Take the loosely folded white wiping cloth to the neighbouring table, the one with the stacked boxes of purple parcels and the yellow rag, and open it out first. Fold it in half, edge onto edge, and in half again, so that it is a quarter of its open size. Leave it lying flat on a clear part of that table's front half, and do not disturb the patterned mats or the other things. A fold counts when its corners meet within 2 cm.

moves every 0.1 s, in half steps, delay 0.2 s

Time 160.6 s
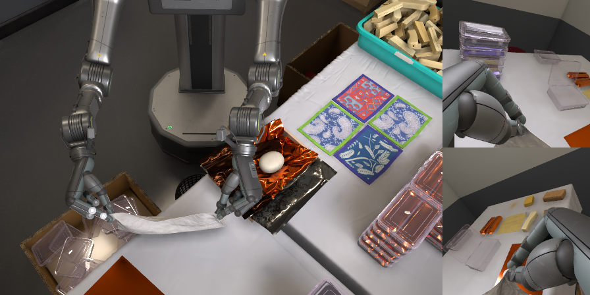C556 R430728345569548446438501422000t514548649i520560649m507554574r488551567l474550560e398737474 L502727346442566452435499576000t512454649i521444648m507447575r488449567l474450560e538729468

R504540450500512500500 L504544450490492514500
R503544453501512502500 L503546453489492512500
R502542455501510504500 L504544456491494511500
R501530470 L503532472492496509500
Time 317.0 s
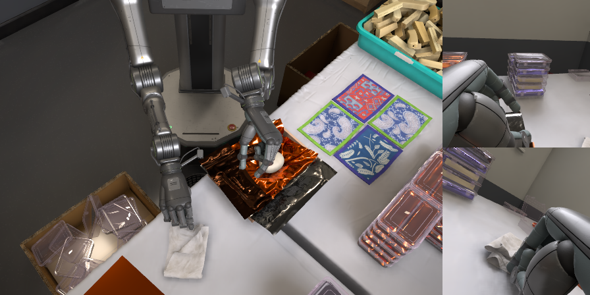C556 R479770357520583448511445417000t525552595i521557648m508552588r488548579l474546571e438751487 L522721378471573438426524563018t518469648i518419649m507448588r488452579l474454571e536752485

R501492502499498498500i500501500
R501484502
R495474504499496496500
R490466508498496494500
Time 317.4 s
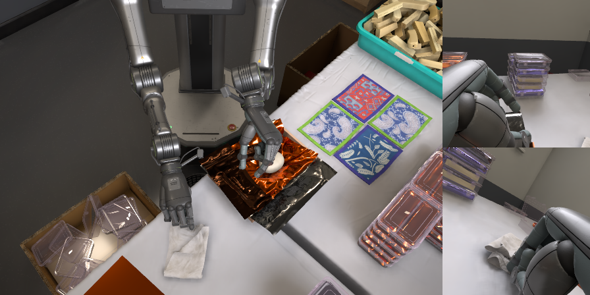C556 R480769357521583448511445417000t525552595i521556648m508552588r488548579l474546571e438751487 L522721378471573438426524563018t518469648i518419649m507448588r488452579l474454571e536752485

R479462513497496492500i499502501
R471458514495498491500
R459460510495500491500
R449468505497500491500
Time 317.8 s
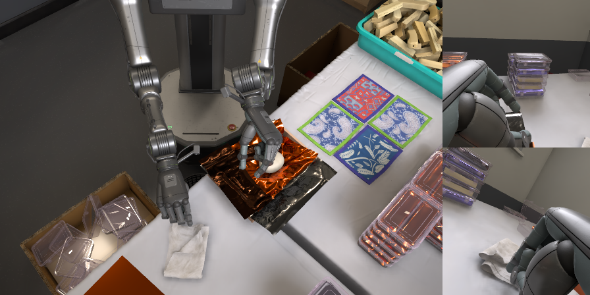C556 R478764358524582447511444418000t525552595i521556648m508552588r488548579l474546571e436752487 L522721378471573438426524563018t518469648i518419649m507448588r488452579l474454571e536752485

R435480501499502490500
R428488499499502490500
R423492496499504490500
R425494496499504490500
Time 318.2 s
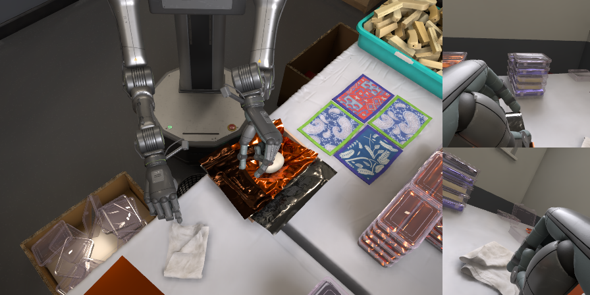C556 R470760358528579446507442419000t525553595i520557648m508552588r488548579l474546571e430754488 L522721378471573438426524563018t518469648i518419649m507448588r488452579l474454571e536752485

R444496498
hold
R490496501499500498500
hold
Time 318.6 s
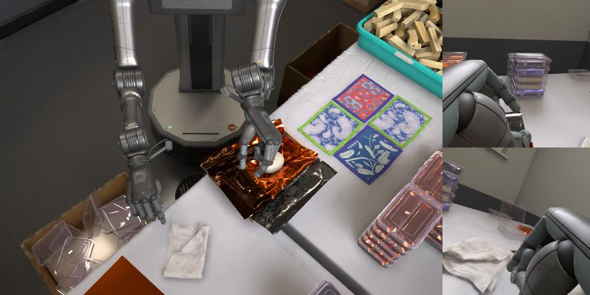C556 R459759357531578445503441419000t525553595i520557648m508552588r488548579l474546571e422756488 L522721378471573438426524563018t518469648i518419649m507448588r488452579l474454571e536752485

hold
hold
R512506479499498496500
R523512456498496494500
R533520442497496492500
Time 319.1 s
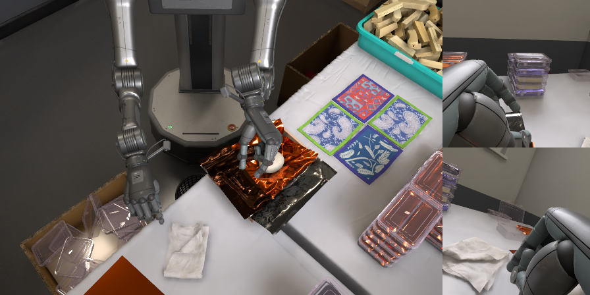C556 R458759357531577445503441419000t525553595i520557648m508552588r488548579l474546571e421756488 L522721378471573438426524563018t518469648i518419649m507448588r488452579l474454571e536752485

R533522442498496494500
R527524455497496492500
R519522468497498492500
R509524482499500492500
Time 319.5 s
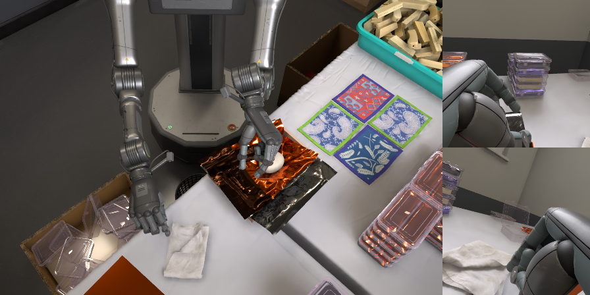C556 R464763348536576445503441420000t525553595i520557648m508552588r488548579l474546571e422749482 L522721378471573438426524563018t518469648i518419649m507448588r488452579l474454571e536752485

R504524488
R502526493500500494500
R503522495499500496500
R501514497
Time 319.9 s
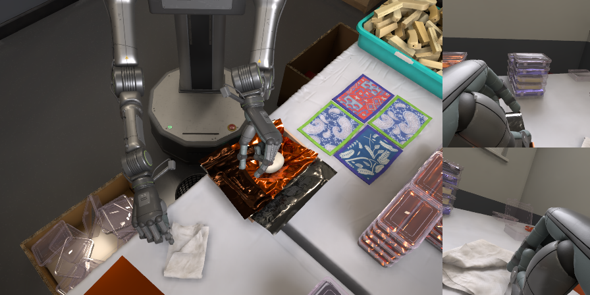C556 R466767344539574445501440420000t525553595i520557648m508552588r488548579l474546571e424744478 L522721378471573438426524563018t518469648i518419649m507448588r488452579l474454571e536752485

R501506502
hold
Ri500499500
hold
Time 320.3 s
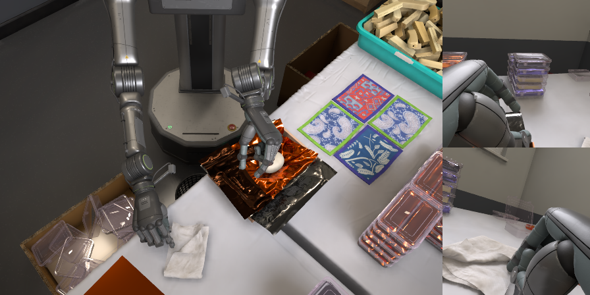C556 R466770343540573445500440420000t525553595i520557648m508552588r488548579l474546571e424742476 L522721379471573438426524563018t518469648i518419649m507448588r488452579l474454571e536752485

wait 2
R500498500
R498496494500502500500
R497496491i500501500
R497496491
R496498495500500500500
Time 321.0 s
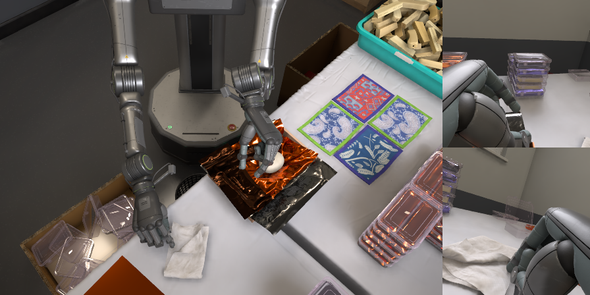C556 R466770343540573445500440420000t525553595i521555648m508552588r488548579l474546571e425741476 L522721379471573438426524563018t518469648i518419649m507448588r488452579l474454571e536752485

R497498499
hold
hold
hold
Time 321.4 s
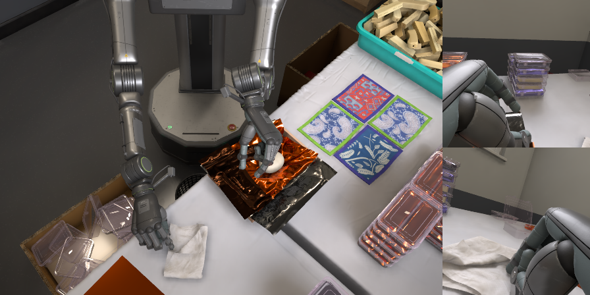C556 R465770341540573445499440420000t524552596i521554647m508552588r488548579l474546571e425738474 L522721379471573438426524563018t518469648i518419649m507448588r488452579l474454571e536752485

Ri499504502
Ri499505502
R499496503i499506502
R498492501i499504501
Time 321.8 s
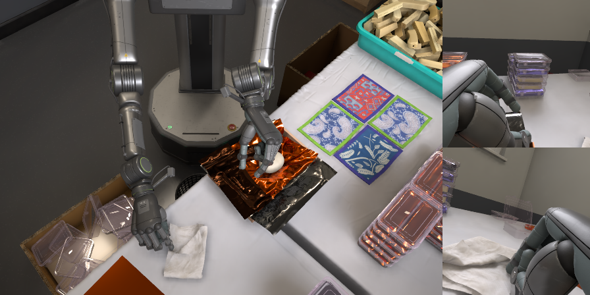C556 R465770341540573445499440420000t525552596i521555647m508552588r488548579l474546571e425737473 L522721379471573438426524563018t518469648i518419649m507448588r488452579l474454571e536752485

R498488501i499503501
R499476504
R499464511i500501500
R497452522i500498499
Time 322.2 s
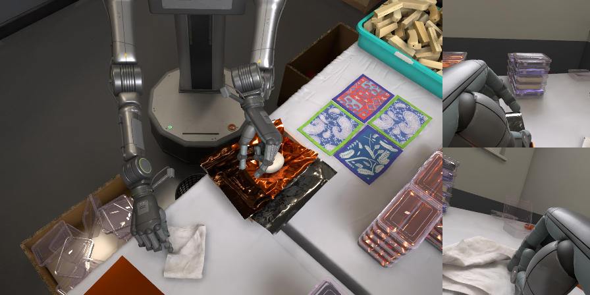C556 R465770340540573445499440420000t525553595i520559649m508552588r488548579l474546571e425736473 L522721378471573438426524563018t518469648i518419649m507448588r488452579l474454571e536752485

R491444537i500498499
R488440551i501497499
R483444563i501497499
R485454562
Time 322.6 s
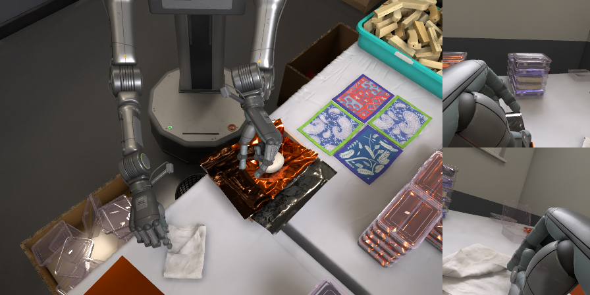C556 R464764342540573445500440420000t525553595i520558648m508552588r488548579l474546571e423740475 L522721378471573438426524563018t518469648i518419649m507448588r488452579l474454571e536752485

R489468554i500498500
R494482540
R498492524i499500500
Ri499502501
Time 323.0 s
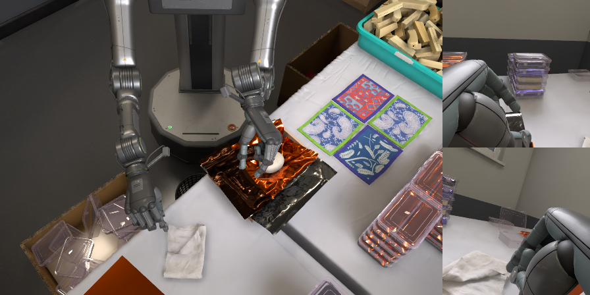C556 R461756352540573444499440420000t525553595i521555648m508552588r488548579l474546571e420752484 L522721379471573438426524563018t518469648i518419649m507448588r488452579l474454571e536752485

hold
hold
hold
Rt501501507i499509503
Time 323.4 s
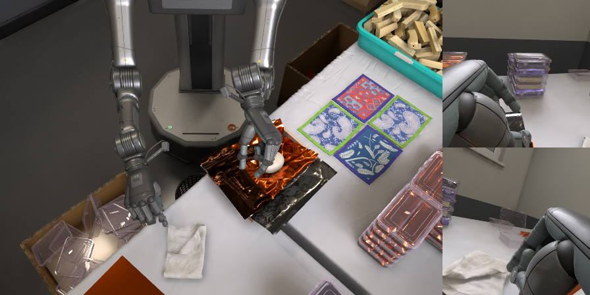C556 R461755354540573445499440420000t525553595i521556648m508552588r488548579l474546571e420753485 L522721378471573438426524563018t518469648i518419649m507448588r488452579l474454571e536752485

Rt498493531i497530505
Rt495467550i496548504
Rt493439542i498556498l501500500
Rt496446522i500543495
Rt498465502
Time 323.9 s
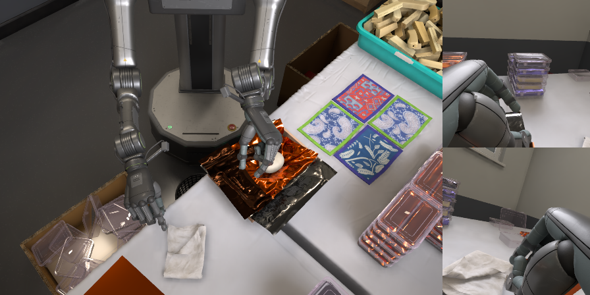C556 R461755354540573445499440420018t521536638i517591653m508552589r488548579l474546571e420752485 L522721378471573438426524563018t518469648i518419649m507448588r488452579l474454571e536752485

Rt500487498
hold
hold
R488492502497498499500t500503501i500499501 L480520479501502502500t500499500i499501500
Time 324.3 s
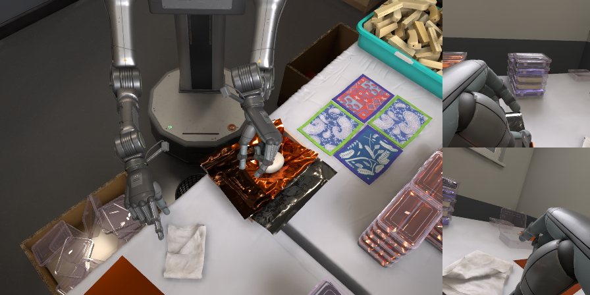C556 R461755354540573445499440420082t518488647i518624648m508552589r488548579l474546571e420752485 L522721378471573438426524563018t518469648i518419649m507448588r488452579l474454571e536752485

R476488504497496499500t500507501i500495501 L463540458502506506500t501496500i500505500
R464486506497494499500t500510501i500492501 L445560438504508507500t500496499i500504499m500500499r500500499
R459488510497494499500t500511500i500491501 L443566431505508509500t500499500i500501500m500500501r499500500
R460488512497494499500t499510499i500490500 L443566431505508509500t500499500i500501500m500500501r499500500
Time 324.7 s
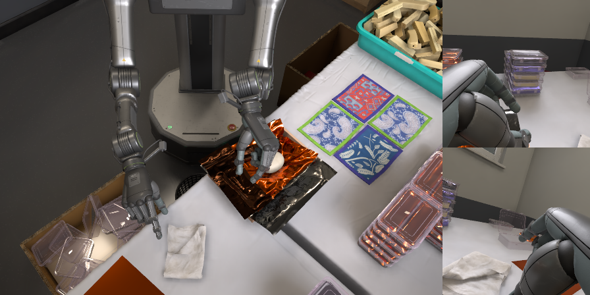C556 R459754354541572444500439421075t518493648i518620649m508552589r488548579l474546571e419753485 L518725374469573439427522564014t518467648i518421649m507448588r488452579l474454571e535752484

R462490513496494499500t499510500i500490500 L445564432503508509500t500495499i500506499m500500499r500500499l501500499
R463492510496492499500t500510500i500490500 L447562436503508509500t500500501i500501500m499500500r501500500l501500500
R465494510t500511500i500490500 L449560437501508508500t500499500i500502500m500500499
R469498508498492501500t500511500i500489500 L452558438501506508500t500502501i500498501m500500501r500500501l500500501
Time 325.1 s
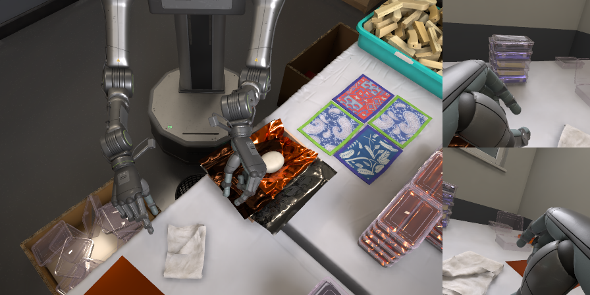C556 R453753355543571445502438422056t518506648i518607649m508552589r488548579l474546571e413753485 L509736363462573443429517568009t518464647i518425649m508448588r488452578l475454570e532749482

R471500508498492501500t500510500i500489500 L452556440501506508500
R473500507498492501500t500510500i500489500 L454552439501506508500t500501500
R473502507498492501500t500509500i500489500 L455552441501506508500
R472500505t500509500i500489500 L457552441499508509500
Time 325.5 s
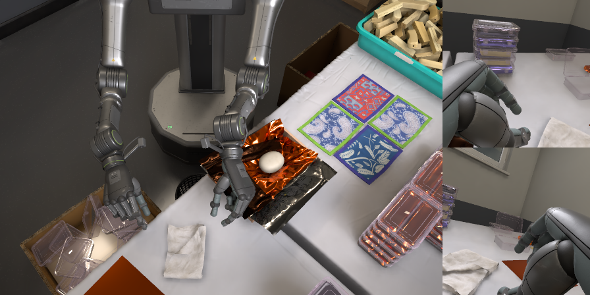C556 R447753356545571446506437423034t518520648i518591649m508552589r488548579l474546571e406753486 L500747351456572446431512572011t518465648i518423650m508448588r488452579l475454571e530742477

R475500506498494501500t500509500i500489500 L460548444497508509500
R480498504t500510500i500495500 L472534461
Rt500505500i500494500
R499498504500498500500t500504500i500496500
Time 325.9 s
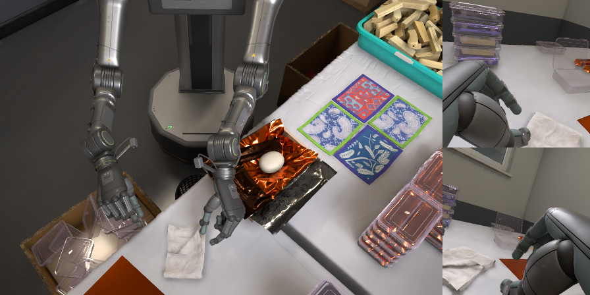C556 R443753357547570446509436424018t518530648i518580649m508552588r488548579l474546571e403753486 L493755342451570447434510574011t518465648i518423650m508448588r488452579l475454571e528735473

R501496504t500501499i500498499
Rt500506498i500494498m500500498r500500499l501500499
Rt500502500i500499500m499500500r500501500l501500500
Rt500502500i500497500r500500499 L498504501
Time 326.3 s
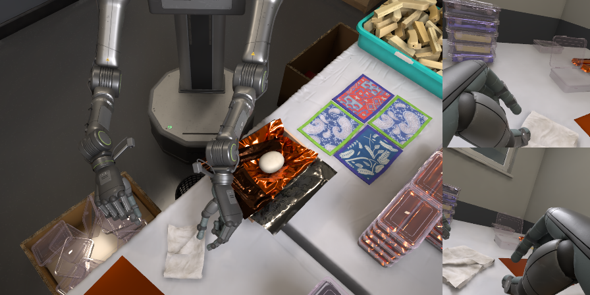C556 R442754357547570447510436424011t518535648i518575649m508552588r488548579l474546571e401753486 L492756341450569447434510574011t518465648i518423650m508448588r488452579l475454571e527732471

Rt501505499i501494499m500500497r500500497l500501498 L494516496503500501500
Rt500499500i500501500m500500501r500500501l500500501 L489526493
Rm500500501r500500501l500500501 L489532491503502503500
L492532494
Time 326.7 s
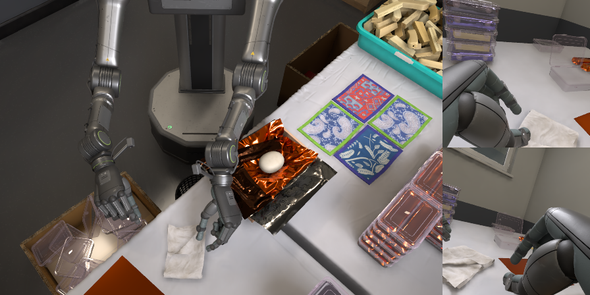C556 R442753357547570447510436424003t518540647i519570648m507552586r488548577l475547570e401753486 L491757340450569448434509575011t518465648i518423650m508448588r488452579l475454571e527732471

Rt500499501 L494526496503502501500
L497524499504500501500
L498520501
L501516504
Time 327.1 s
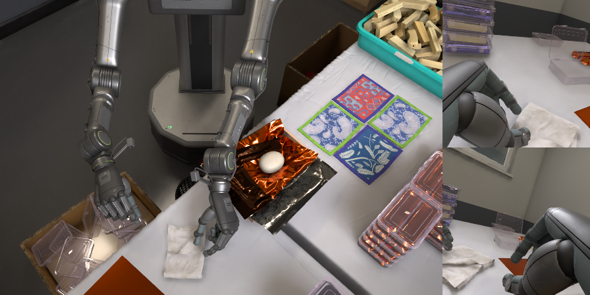C556 R442753357547570447510436424009t518536648i519574649m507552588r488548578l475546571e401753486 L490763338449569449435507575011t518465648i518423650m508448588r488452579l475454571e526727469

L502510506
R503498503
hold
hold
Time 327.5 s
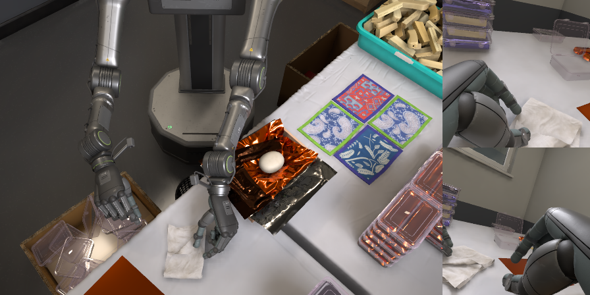C556 R442753357547570447510436424008t518537648i519574649m507552588r488548578l475546571e401753486 L489766338449570450434506575011t518465648i518423650m508448588r488452579l475454571e525724468

hold
hold
hold
hold
L503494508
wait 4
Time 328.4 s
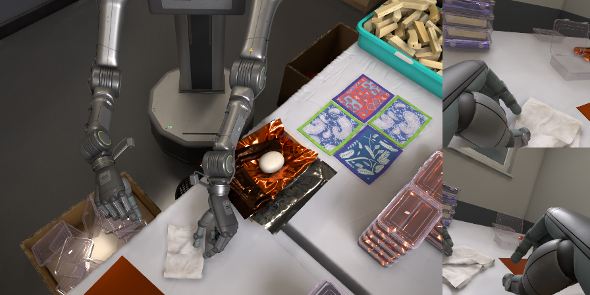C556 R442754357547570447510436424008t518537648i519574649m507552588r488548578l475546571e401753486 L489766338449570450434506575011t518465648i518423650m508448588r488452579l475454571e525725468

L505498509
L506500513
hold
L504500511
hold
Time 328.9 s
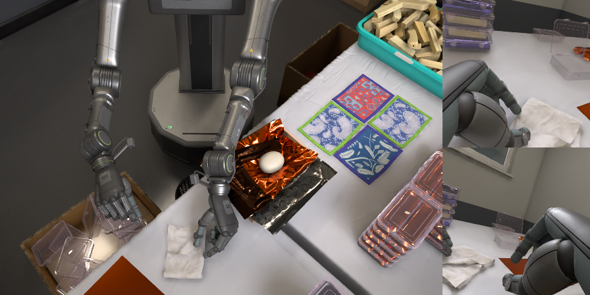C556 R442754357547570447510436424008t518537648i519574649m507552588r488548578l475546571e401753486 L490766339449570450434506575011t518465648i518423650m508448588r488452579l475454571e525726469

hold
hold
hold
Lt500496500i500504500
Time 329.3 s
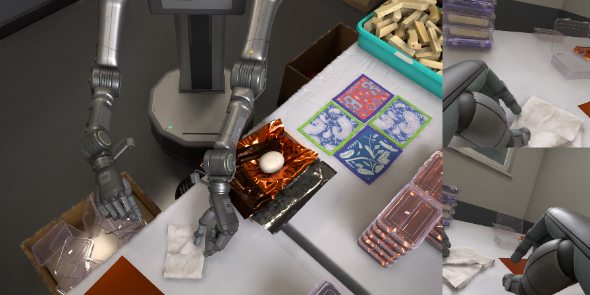C556 R442754357547570447510436424008t518537648i519574649m507552588r488548578l475546571e401753486 L490766340449570450434506575011t518465648i518423650m508448588r488452579l475454571e525728469

Lt500495500i500506500
Lt500495500i500506500
Lt500496500i501506500
Lt500496500i501506500
Lt500496500i501506500
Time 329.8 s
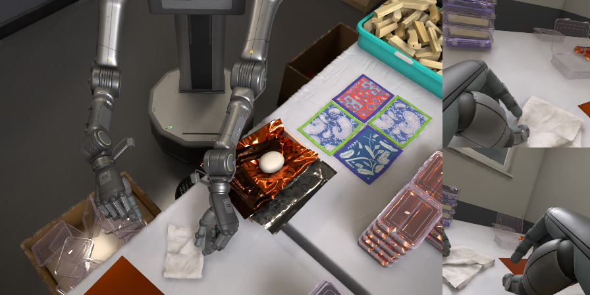C556 R442754357547570447510436424008t518537648i519574649m507552588r488548578l475546571e401753486 L490766340449570450434506575003t518460648i519430650m508448589r488452579l475454571e525728470

Lt500496500i501507500
Lt500496500i501506499
Lt500495500i501507499
Lt500495500
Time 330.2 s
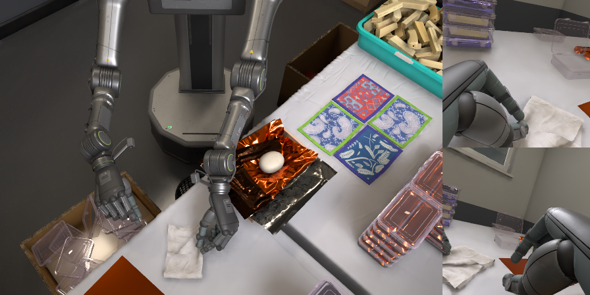C556 R442754357547570447510436424008t518537648i519574649m507552588r488548578l475546571e401753486 L490767340449570450434506575000t518456648i520436650m507448589r488452579l475454571e525728470

Lt500494500
Lt500493499i500504499
Lt500491499
Lt500492498m500500499r500500499
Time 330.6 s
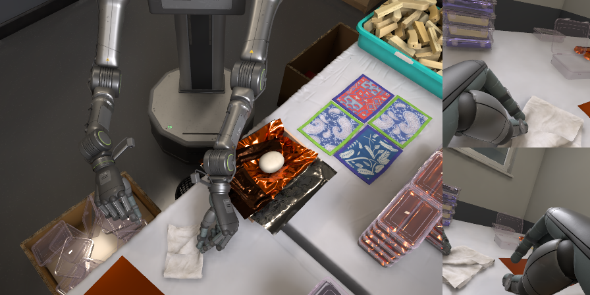C556 R442754357547570447510436424008t518537648i519574649m507552588r488548578l475546571e401753486 L490766340449570450434506575000t518453649i520438650m507448589r488452579l475454571e525728470

Lt501487496i502510497m500500497r500499497l500499497
Lt502482493i503516494m500500496r500500496l501500497
Li503516494m500500496l501499497
Lm500500496r500500497l501499497
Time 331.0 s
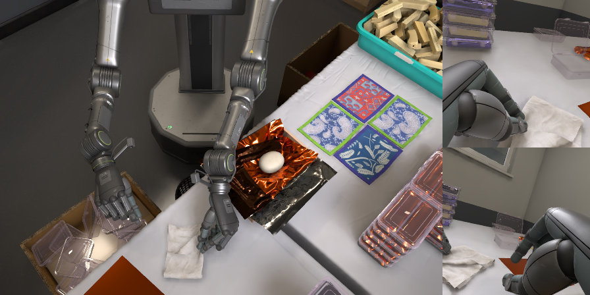C556 R442754357547570447510436424008t518537648i519574649m507552588r488548578l475546571e401753486 L490766340449570450434506575000t518452649i520438650m507448587r488452577l474453569e525728470

Lm500500496r500500497l501499497
Lm500500496r500500497l500500497
Lm500500496r500499497l500500497
Lm500500496r500499497
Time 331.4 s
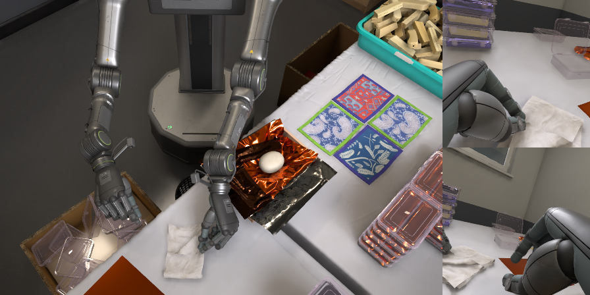C556 R442754357547570447510436424008t518537648i519574649m507552588r488548578l475546571e401753486 L490766340449570450434506575000t516449648i521438650m507448581r488452573l475452566e525728470

Lm500500497r500499497l500499497
L498488507m500499497r499499497
L495478510l500499498
L494472513m500499498r499499498l500499499
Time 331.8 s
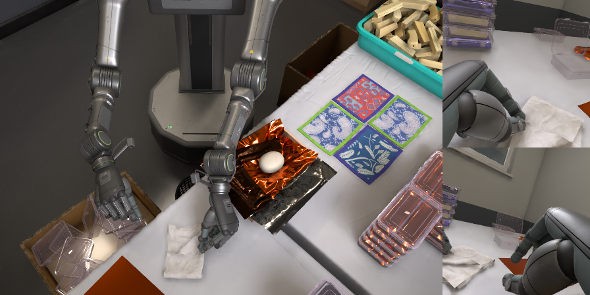C556 R442754357547570447510436424008t518537648i519574649m507552588r488548578l475546571e401753486 L490766340449570450434506575000t516449648i521438650m508448577r489451569l475452562e525728470

L494472513m500499499r500498498l500499499
L497478509
hold
hold
